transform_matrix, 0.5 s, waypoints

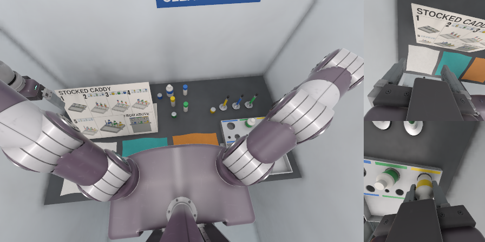R 306 -513 90, 0 1 -100, 33 -94 -1, 41. L 337 462 342, 0 0 -100, 0 -100 0, 94. Base. Head -6 66. Camera 1 -7 852, 40 -4 -91, -10 -100 0
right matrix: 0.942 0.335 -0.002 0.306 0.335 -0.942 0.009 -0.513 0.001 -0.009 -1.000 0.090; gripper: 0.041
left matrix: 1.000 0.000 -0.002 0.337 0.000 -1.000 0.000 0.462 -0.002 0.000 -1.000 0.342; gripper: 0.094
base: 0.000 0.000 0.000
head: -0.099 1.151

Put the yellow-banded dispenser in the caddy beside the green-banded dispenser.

right matrix: 0.942 0.335 -0.001 0.306 0.335 -0.942 0.008 -0.513 0.001 -0.008 -1.000 0.079; gripper: 0.028
left matrix: 1.000 0.000 -0.001 0.337 0.000 -1.000 -0.002 0.462 -0.001 0.002 -1.000 0.342
